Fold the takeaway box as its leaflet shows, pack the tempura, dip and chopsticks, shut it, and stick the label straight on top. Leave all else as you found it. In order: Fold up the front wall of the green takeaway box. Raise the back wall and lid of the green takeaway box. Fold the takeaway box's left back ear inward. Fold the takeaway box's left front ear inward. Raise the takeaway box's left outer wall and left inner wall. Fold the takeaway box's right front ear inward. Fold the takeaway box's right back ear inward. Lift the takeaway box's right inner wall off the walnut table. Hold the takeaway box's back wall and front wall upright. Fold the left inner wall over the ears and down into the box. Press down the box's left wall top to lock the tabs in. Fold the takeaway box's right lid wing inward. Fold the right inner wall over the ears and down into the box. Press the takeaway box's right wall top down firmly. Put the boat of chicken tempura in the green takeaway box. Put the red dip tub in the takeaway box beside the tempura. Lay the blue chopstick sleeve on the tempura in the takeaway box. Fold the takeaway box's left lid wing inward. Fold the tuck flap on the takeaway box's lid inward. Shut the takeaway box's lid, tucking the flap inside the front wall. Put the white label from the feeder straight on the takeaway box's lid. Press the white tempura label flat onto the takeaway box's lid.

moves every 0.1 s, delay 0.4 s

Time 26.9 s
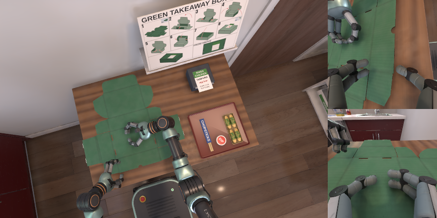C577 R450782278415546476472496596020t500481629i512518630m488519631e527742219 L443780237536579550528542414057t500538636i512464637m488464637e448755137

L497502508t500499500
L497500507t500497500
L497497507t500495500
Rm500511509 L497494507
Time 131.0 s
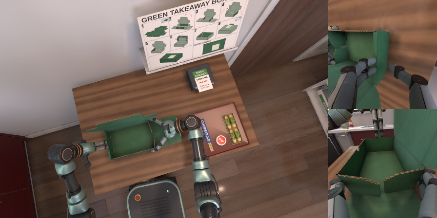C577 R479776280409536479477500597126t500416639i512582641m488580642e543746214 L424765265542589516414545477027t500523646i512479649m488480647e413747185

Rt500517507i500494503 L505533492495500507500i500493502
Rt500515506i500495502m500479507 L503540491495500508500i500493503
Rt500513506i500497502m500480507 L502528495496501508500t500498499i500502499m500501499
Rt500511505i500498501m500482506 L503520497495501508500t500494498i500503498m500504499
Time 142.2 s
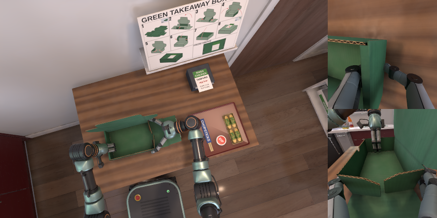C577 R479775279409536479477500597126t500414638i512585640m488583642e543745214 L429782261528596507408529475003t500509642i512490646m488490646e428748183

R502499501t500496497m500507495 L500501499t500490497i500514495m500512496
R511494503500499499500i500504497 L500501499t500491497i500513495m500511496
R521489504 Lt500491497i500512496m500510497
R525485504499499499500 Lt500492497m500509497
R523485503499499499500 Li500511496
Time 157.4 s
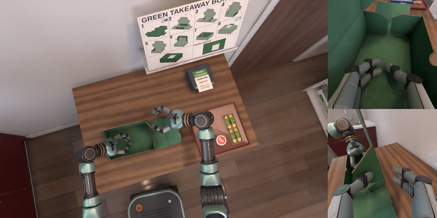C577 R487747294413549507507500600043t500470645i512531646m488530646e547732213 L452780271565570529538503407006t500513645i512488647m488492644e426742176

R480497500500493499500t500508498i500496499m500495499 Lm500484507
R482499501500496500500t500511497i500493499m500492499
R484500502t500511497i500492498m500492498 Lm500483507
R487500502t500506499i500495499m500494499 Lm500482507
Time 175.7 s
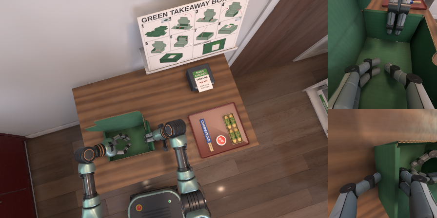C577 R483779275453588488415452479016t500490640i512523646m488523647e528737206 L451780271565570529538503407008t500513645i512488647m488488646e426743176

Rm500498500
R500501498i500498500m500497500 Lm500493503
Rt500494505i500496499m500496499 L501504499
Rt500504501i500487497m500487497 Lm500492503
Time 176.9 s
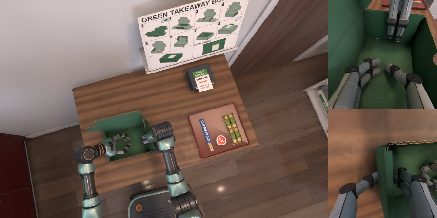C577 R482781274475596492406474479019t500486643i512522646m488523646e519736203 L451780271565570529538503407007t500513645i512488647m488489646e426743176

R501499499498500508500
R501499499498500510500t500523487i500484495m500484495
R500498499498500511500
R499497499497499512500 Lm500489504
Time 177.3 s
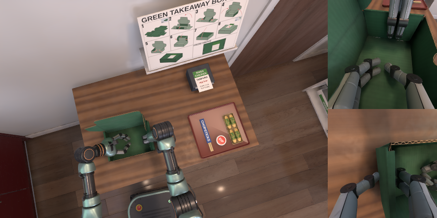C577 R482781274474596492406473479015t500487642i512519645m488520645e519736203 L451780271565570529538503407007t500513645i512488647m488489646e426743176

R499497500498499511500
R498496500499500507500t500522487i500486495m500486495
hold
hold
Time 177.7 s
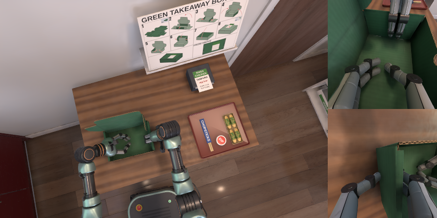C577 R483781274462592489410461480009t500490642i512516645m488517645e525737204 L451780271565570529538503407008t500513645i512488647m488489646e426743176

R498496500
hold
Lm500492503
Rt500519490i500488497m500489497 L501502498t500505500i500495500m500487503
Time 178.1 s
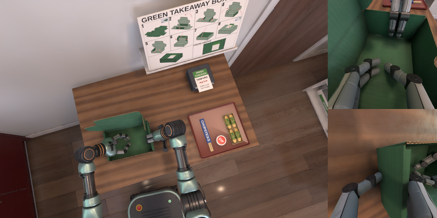C577 R483781274454588486414452481005t500492641i512514645m488514645e528738205 L451780271565570529538503407009t500513645i512488647m488487647e426743176

R498497500501499498500t500515492i500492498m500493498 L501492498t500513500i500487500m500477502
R498498501501499495500t500512494i500494499m500495499 L501480498500500499500t500521500i500479500m500468500
R499500500500499493500t500510495i500494498m500496499 L502470496501503494500t500525500i500474500m500467497
R500500499500499493500t500508496i500495499m500496499 L503467492502506488500t500525500i500474500m500480497
R501499499501500495500t500509496m500495499 L504471492502506485500m500492499
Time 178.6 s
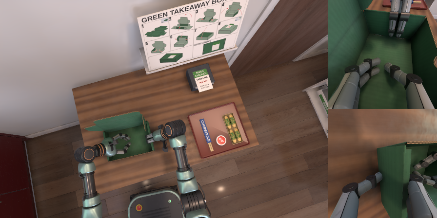C577 R483781274454588486414452481004t500492641i512514645m488514645e528738205 L451780271565570529538503407010t500514645i512487647m488486647e426743176

Rt500508496i500495499 L505476493502506485500m500501500
R500500499500500500500t500508497m500495499 L505483494501506485500
Rt500507497 L505487495501505484500
L505489496501505484500
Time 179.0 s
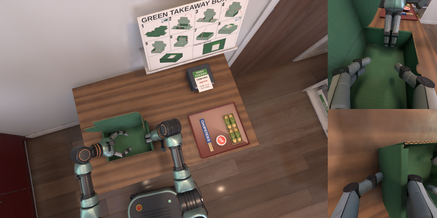C577 R483781275463592486410460480005t500493641i512515646m488516646e525736206 L452769270572564527534501406066t500539646i512462647m488451647e424743176

L505489496501505484500
L506489497501505485500
L507491498500504487500
Rt500506497 L510494502500503490500
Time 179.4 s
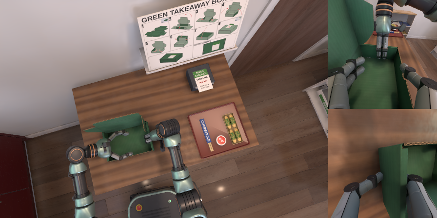C577 R483781275464592486410462480005t500494641i512516647m488516647e524736206 L455760267587545521526496403080t500548645i512452647m488452647e419742177

Rm500495499 L513497506500502493500
L516500509
L519502509
L520503509
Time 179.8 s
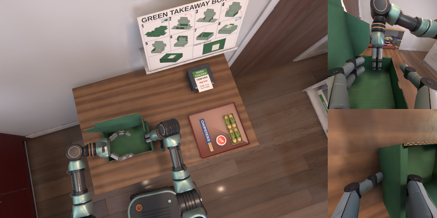C577 R483781275464592487410462480005t500494641i512516647m488516647e524736206 L457756266596525515517491402080t500549645i512452647m488452647e417740179

L519503507
L517502504501500500500
L516502501
L515502500
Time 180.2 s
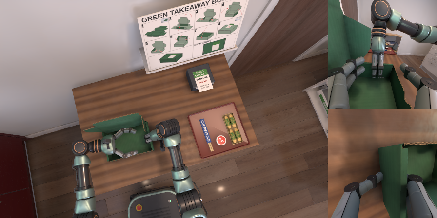C577 R483781275464592487410462480005t500494641i512516647m488516647e524736206 L464756270597519513515490402080t500549645i512452647m488452647e420737184

L514502499
L513502498
L513502498
L511503498
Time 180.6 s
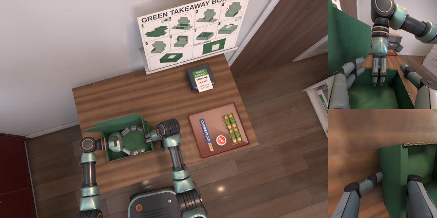C577 R483781275464592487410462480005t500494641i512516647m488516647e524736206 L472757272597518513515491401080t500549645i512452647m488452647e424735186

L509503498
L505502498
hold
hold
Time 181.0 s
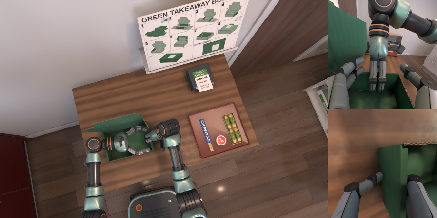C577 R483781275464592487410462480005t500494641i512516647m488516647e524736206 L477759272597519513515491402080t500549645i512452647m488452647e428735186

hold
L499500498
L498503498
L497505498
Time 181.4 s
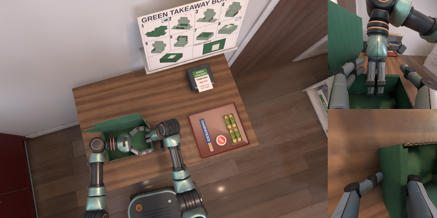C577 R483781275464592486410462480005t500494641i512516647m488516647e524736206 L480760272597519513515491402080t500549645i512452647m488452647e429735186

L498506499
L500506499
L500507498
L500509498
L500512498m500499500
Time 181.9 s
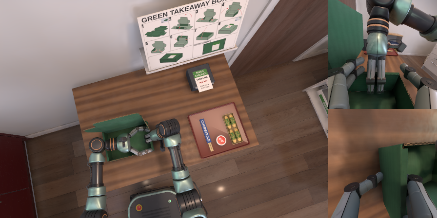C577 R483781275464592487410462480005t500494641i512516647m488516647e524736206 L479761272597519513515491402080t500549645i512452647m488452647e429735186

L500514498
L500516497m500497500
L500518497
L500519497m500495501
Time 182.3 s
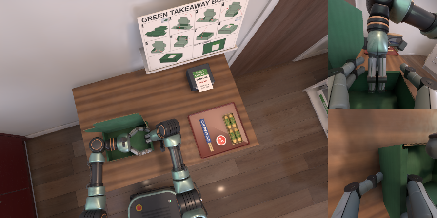C577 R483781275464592487410462480005t500494641i512516647m488516647e524736206 L479762272598518513515493401079t500549645i512452647m488453647e428734187

L499519496
L499519496m500493501
Lm500492500
Lm500491500
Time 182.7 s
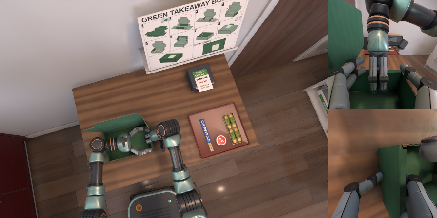C577 R483781275464592487410462480005t500494641i512516647m488516647e524736206 L479763272598517514515497401078t500549645i512452647m488455646e428733188

Lm500490500
Rt500503499i500497500m500497500 L498509496490500503500
R500499499t500499500i500499500m500499500 L495493495489500505500m500489500
R500498499t500498500i500501500m500501500 L488483493491500505500m500489500
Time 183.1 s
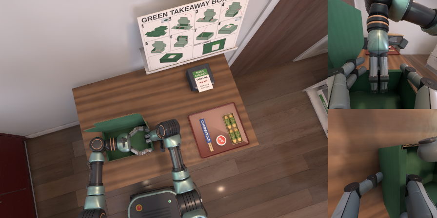C577 R483781275464592487410462480005t500494641i512516647m488516647e524736206 L479763273598516514515498401078t500549646i512452647m488456647e428733188

R500497499t500497500i500503499m500503499 L477480492m500492499
R499495498t500496500i500504499m500504499 L468482486t500492500i500507500m500507500
R498493497t500491502i500506500m500506500 L462486478t500488500i500511500m500511500
R498490497t500489503i500504500m500504500 L459487473499500501500i500511500m500512500
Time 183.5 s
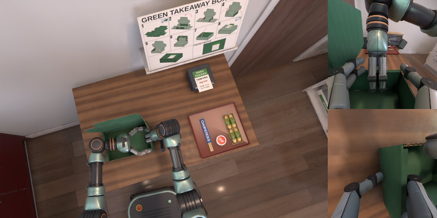C577 R483781275464592487410462480006t500494642i512517647m488517648e524736206 L478762272597521513515494401080t500549646i512452647m488452647e428735186

R498486498t500490503i500502500m500502500 L459489471499500503500i500512500m500512500
R499479499501500501500t500493502 L460491470500500506500t500496500i500505500m500512500
R501472497502500502500t500496501 L461494470500499509500t500496500i500505500m500512500
R502464496503501503500t500497501 L460495469500498511500t500495500i500503500m500505500
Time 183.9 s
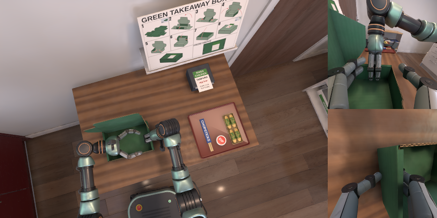C577 R482780275464592486410462480014t500489642i512520647m488520647e524736206 L465755267596523513515490402072t500543646i512457647m488451647e422740180

R501459497502501503500 L460495468500499511500m500505500
R509461499502503502500t500492500i500507500m500507500 L460495470499499511500t500496499i500504499
R527471501505509502500t500484500i500515500m500515500 L459495473499499512500t500499500i500501500
R541481501504515502500t500479500i500521500m500521500 L457495475499499513500
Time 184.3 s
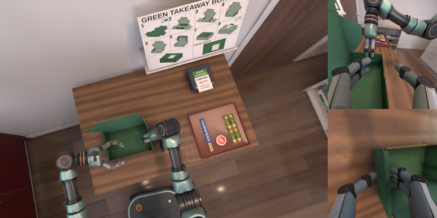C577 R482772274463592488410461479026t500479645i512522647m488522647e523736206 L448752254594532514518491402054t500536646i512466647m488464647e411745169

R544491500499518502500 L459494477499499513500i500499500
R544497500494521500500 L458494477499498514500
R542500501491525499500 L457494478499498513500
R542501501490529499500 L463495482499499511500
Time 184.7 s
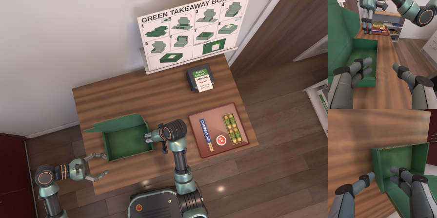C577 R487756274459591496410459483039t500471646i512527647m488528647e527737206 L429750242586549516521494403045t500531645i512470647m488469647e395745158

R541502500491531501500t500499500 L482497490
R543503500492534503500
R543502500492537504500
R543502499491539504500 L502499500
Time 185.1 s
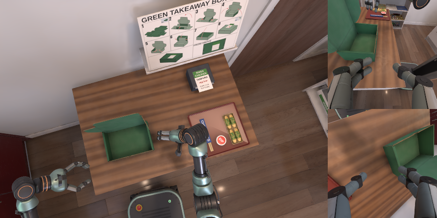C577 R506754275459591503410459515070t500456646i512543647m488544647e544740205 L410748232574565517525497403046t500532646i512469647m488469647e378738148

R542502499491541504500
R541501500491542504500
R541501500491543504500
R541502500490543505500
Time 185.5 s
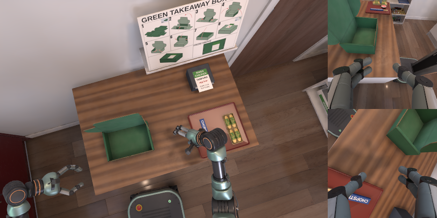C577 R524755275460591513431461561071t500455646i512544647m488544647e564740200 L405748230571568517525498403046t500532646i512469647m488469647e374735146

R541502500491542505500
R541502500491541504500
R540501500491539504500
R541501500491538503500
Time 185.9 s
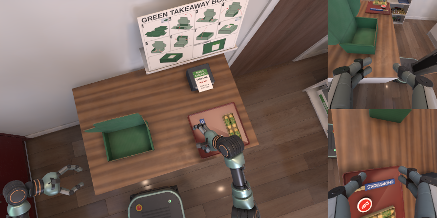C577 R542756276466591524484469594071t500455646i512544647m488544647e583735192 L405748230571568517525498403046t500532646i512469647m488469647e374735146

R540501500492536503500
R541501500493535503500
R541501500494532503500
R539503502494529503500
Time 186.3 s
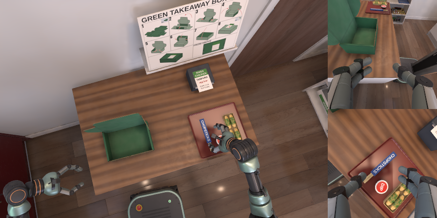C577 R560757276476593529544484588071t500455646i512544647m488544647e597726187 L405748230571568517525498403046t500532646i512469647m488469647e374735146

R535504505494524502500
R526509510496518501500
R513516518498512501500
R502516518499506500500
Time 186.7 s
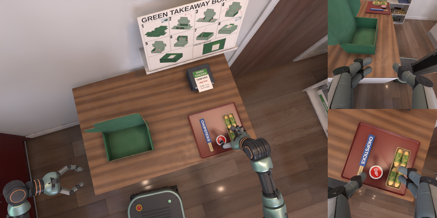C577 R578758277487595528583495556071t500455646i512544647m488544647e605718184 L405748230571568517525498403046t500532646i512469647m488469647e374735146

R498508510
hold
hold
hold
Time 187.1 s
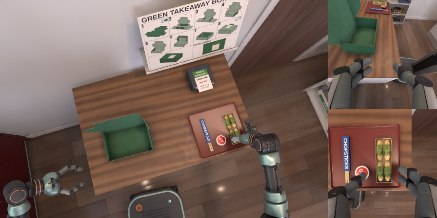C577 R590763282491596525595501531072t500455646i512544647m488544647e601720189 L405748230571568517525498403046t500532646i512469647m488469647e374735146

hold
R500499498
R500498497
hold
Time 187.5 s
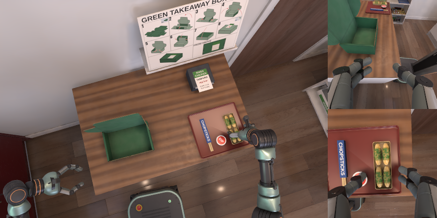C577 R589765285492597525596500529072t500455646i512544647m488544647e597723192 L405748230571568517525498403046t500532646i512469647m488469647e374735146

hold
hold
hold
R498510504
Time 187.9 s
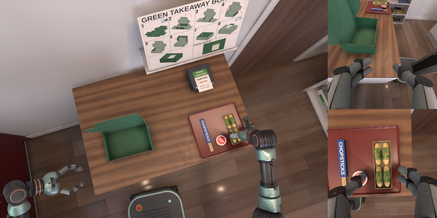C577 R589765284492597525596500529072t500455646i512544647m488544647e598722191 L405748230571568517525498403046t500532646i512469647m488469647e374735146

R497522509500501500500
R496525509
R496523508500501500500
R498520505
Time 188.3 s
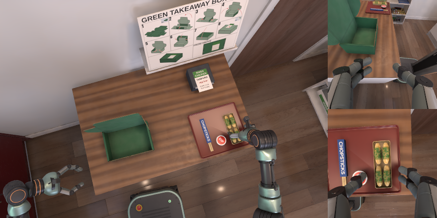C577 R590765284492597525596500529072t500455646i512544647m488544647e598722191 L405748230571568517525498403046t500532646i512469647m488469647e374735146

R499516503
R500508501
R500502500
hold
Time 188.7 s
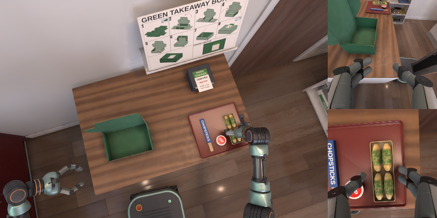C577 R588776288492597524596501528072t500455646i512544647m488544647e591727194 L405748230571568517525498403046t500532646i512469647m488469647e374735146

Rt500504500i500496500m500496500
Rt500505500i500495500m500495500
hold
Rt500505500i500495500m500495500
Rt500505500i500495500m500495500
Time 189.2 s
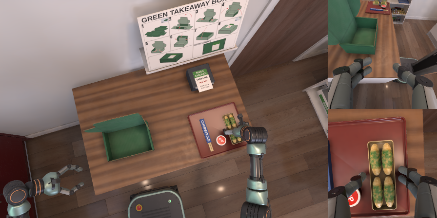C577 R588780289492597525596500528072t500455646i512544647m488544647e588729195 L405748230571568517525498403046t500532646i512469647m488469647e374735146

Rt500505500i500495500m500495500
Rt500505500i500495500m500495500
Rt500501500i500495500m500499500
Rt500502500i500499500m500499500
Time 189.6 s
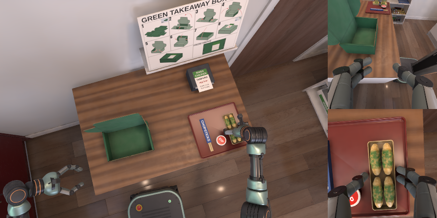C577 R588780289492597525596500528062t500460646i512539647m488539647e588729195 L405748230571568517525498403046t500532646i512469647m488469647e374735146

Rt500506499i500497499m500496499
Rt500510498i500495499m500493499
Rt500510498i500493499
Rt500510498i500493499m500492499
hold
hold
Ri500493499
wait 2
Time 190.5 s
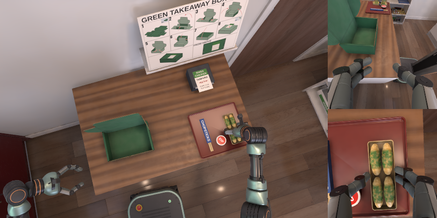C577 R588780289492597525596500528053t500465645i512534647m488535647e589729195 L405748230571568517525498403046t500532646i512469647m488469647e374735146

R499493499
R499486499
R494476499
R489469498
R486465499t500509499i500498500m500489498
R485467501500499500500
R479476511500494500500
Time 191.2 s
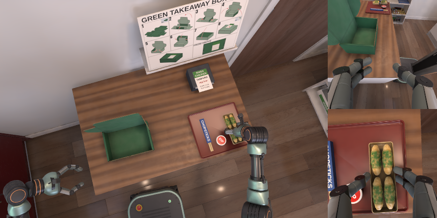C577 R588776289492597525596500528051t500466645i512531646m488536647e589728195 L405748230571568517525498403046t500532646i512469647m488469647e374735146

R473485522499488500500
R470490528499485499500
R470491528499485499500
R471491527499485499500
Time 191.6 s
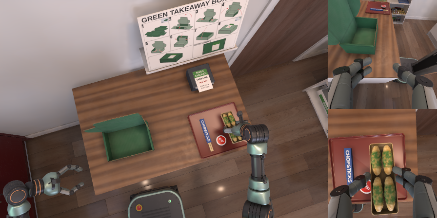C577 R581763290492597525596500529050t500466645i512531646m488536647e590726197 L405748230571568517525498403046t500532646i512469647m488469647e374735146

R471490526499485499500
R470489527499485500500
R473490525500487500500
R482493516500491499500
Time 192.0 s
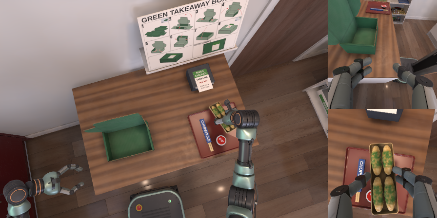C577 R569759302488597521587500549050t500466646i512531646m488536647e575724211 L405748230571568517525498403046t500532646i512469647m488469647e374735146

hold
hold
hold
hold
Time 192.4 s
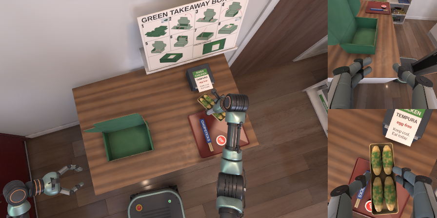C577 R556755314484597516575501566050t500466646i512531646m488536647e561713225 L405748230571568517525498403046t500532646i512469647m488469647e374735146

hold
hold
R501499498
hold
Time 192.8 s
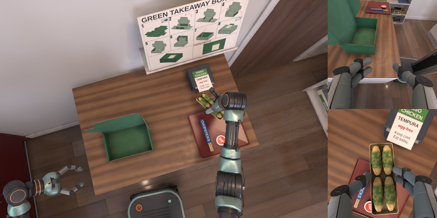C577 R556755314485598516574500567050t500466646i512531646m488536647e559711226 L405748230571568517525498403046t500532646i512469647m488469647e374735146

hold
hold
hold
R500498499 B496508503
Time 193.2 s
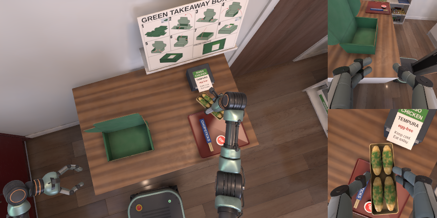C577 R556756314485598516574500567050t500466646i512531646m488536647e559711226 L405748230571568517525498403046t500532646i512469647m488469647e374735146

B491521510
L498499497500500500500 B484535517
B480544521
L494500495 B476551524
B477551525
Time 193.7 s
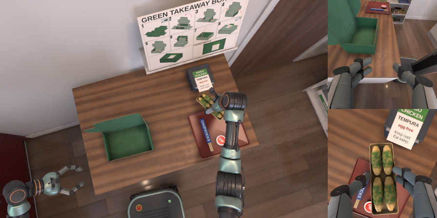C577 R555756314485598516574501567050t500466646i512531646m488536647e558711226 L405748229571569517525498403046t500532646i512469647m488469647e373735145

B480544522
B484534517
B490521510
hold
